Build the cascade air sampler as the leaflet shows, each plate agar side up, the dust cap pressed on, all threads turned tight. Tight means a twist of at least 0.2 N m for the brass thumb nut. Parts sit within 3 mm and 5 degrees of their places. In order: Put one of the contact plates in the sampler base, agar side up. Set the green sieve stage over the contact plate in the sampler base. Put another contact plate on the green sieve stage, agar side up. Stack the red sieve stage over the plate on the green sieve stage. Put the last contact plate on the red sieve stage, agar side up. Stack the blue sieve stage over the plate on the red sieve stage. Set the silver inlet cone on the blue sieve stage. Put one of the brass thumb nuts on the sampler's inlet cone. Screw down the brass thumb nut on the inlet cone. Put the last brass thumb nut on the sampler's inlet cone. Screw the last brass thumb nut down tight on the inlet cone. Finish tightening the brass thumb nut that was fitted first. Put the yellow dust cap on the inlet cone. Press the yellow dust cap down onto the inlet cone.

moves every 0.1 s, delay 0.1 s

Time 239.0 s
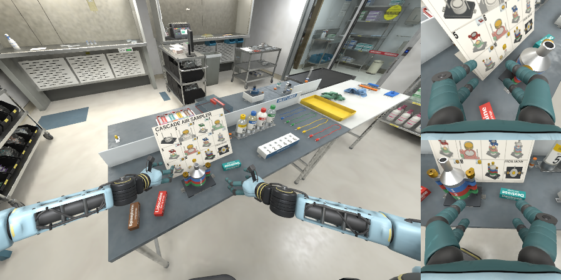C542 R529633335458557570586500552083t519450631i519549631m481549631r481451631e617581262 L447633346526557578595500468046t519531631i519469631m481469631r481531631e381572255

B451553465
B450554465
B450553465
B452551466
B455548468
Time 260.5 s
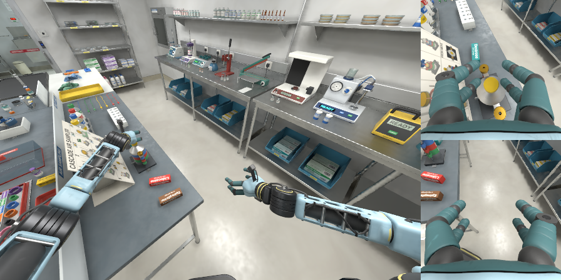C542 R529633336458557570586500551083t519450631i519549631m481549631r481451631e618581262 L392624391471557577593500536034t519525631i519475631m481475631r481525631e406591272

Lt500495500i500505500m500505500r500495500
Lt500495500i500505500r500495500
Lt500495500i500506500m500505500r500495500
Lt500495500i500505500m500505500r500495500
Lt500495500i500505500r500495500
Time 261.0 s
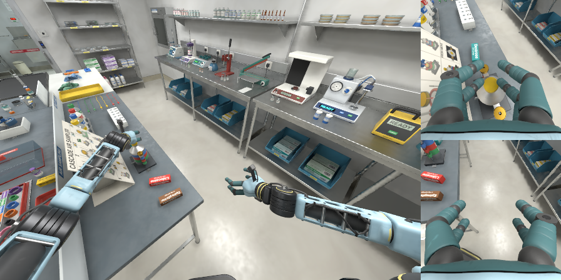C542 R529633336458558570586500551083t519450631i519549631m481549631r481451631e618581262 L392624391471557577593500536020t519518631i519482631m481481631r481518631e406591272

Lt500495500i500505500m500505500r500495500
Lt500495500i500505500m500504500r500495500
Lt500495500i500505500m500504500r500495500
Lt500495500i500505500m500505500r500495500
Lt500495500i500505500r500495500
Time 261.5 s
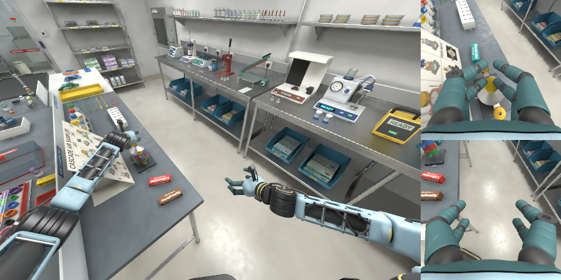C542 R529633336458558570586500551083t519450631i519549631m481549631r481451631e618581262 L392624391471557577593500536006t519510631i519489631m481487631r481511631e406591272

Lt500495500i500506500m500505500r500495500
Lt500496500i500505500m500505500r500495500
Lm500505500
Lm500505500
Lt500495498i500507497m500504498r500495498
Lm500504498
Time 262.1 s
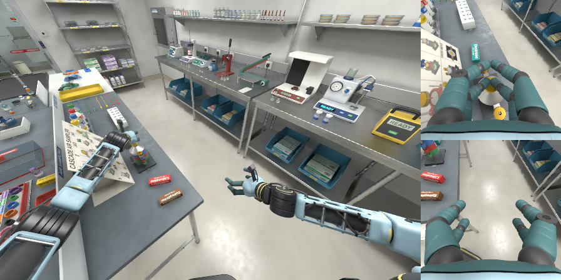C542 R529633336458558570586500551083t519450631i519549631m481549631r481451631e618581262 L392624391471557577593500536000t519506632i519493632m481493632r481506632e406591272

Lt500496498m500503498
Lt500496498i500507497m500504498r500494497
hold
L500500498m500505498r500494497
L500501498
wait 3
Lt500497498i500506497r500495498
L501502499
L501505499m500504498
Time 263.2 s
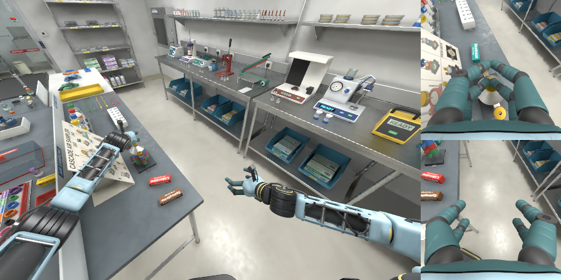C542 R529633336458557570586500551083t519450631i519549631m481549631r481451631e618581262 L392625391471557577593500536000t519506631i519494632m481492631r481505631e406591272

L500508499
L500511499
L500513499i500505497r500496498
L500514499t500497498
L499515499
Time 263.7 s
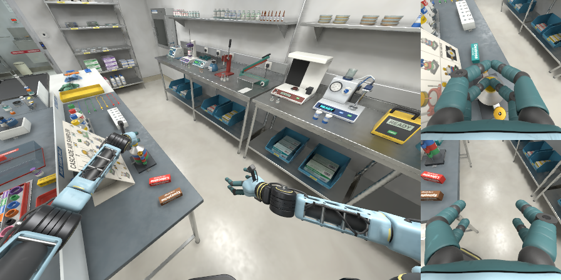C542 R529633336458557570586500551083t519450631i519549631m481549631r481451631e617581263 L392625393470556577593500536000t519506631i519494631m481491631r481504631e406591274

L499517499i500505498
Lm500505498
L499518499t500498499i500504498
Lr500497499
Lm500505499
L498519499r500498499
Lm500505499
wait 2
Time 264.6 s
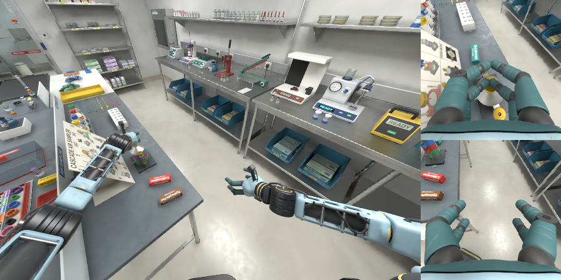C542 R529633337458557570586500551083t519450631i519549631m481549631r481451631e616581264 L392625393470555578593500536000t519507630i519494631m481491630r481504630e407591275

L501510493
L503501486t500498499i500503498m500504499r500499499
L504495471497501498500t500507501i500494500m500496500r500508501
L505490456498503498500t500523502i500477502m500480502r500524503
L505488439498505498500t500530501i500467501m500470501r500534501e460507447
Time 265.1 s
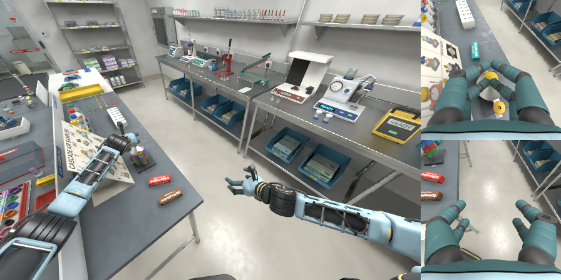C542 R529633336458558570586500552083t519450631i519549631m481549631r481451631e617581262 L393625387471557577593500535002t519510631i519492630m481490630r481507630e405593269

L506490427499507499500t500527499i500471500m500473500r500529500e456500438
L506494421499508499500i500482499m500483499e454490432
L506498420498508499500t500506499i500493499m500493499e457480431
L506499425498508499500r500502500e461470436
L507499433498507499500t500499500e467462445
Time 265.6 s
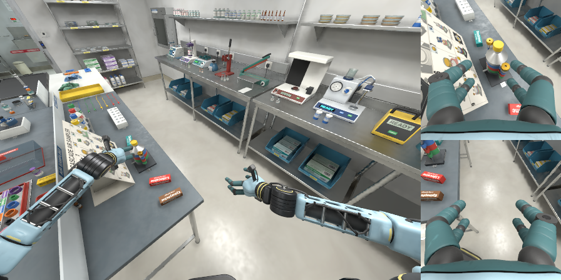C542 R529633336458557570586500552083t519450631i519549631m481549631r481451631e618581262 L396622358479558579596499527063t519540631i519461631m481461631r481539631e388593244

L506499446498506500500i500501500e474461458
L506499460498505500500e481464472
L504499476
Lt500499500i500501500m500501500
hold
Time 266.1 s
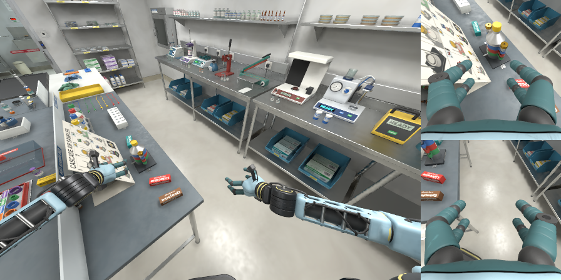C542 R529633336458557570586500552083t519450631i519549631m481549631r481451631e618581263 L398621340484559579598500520062t519539631i519461631m481461631r481539631e378579227

L500500498
hold
hold
hold
hold
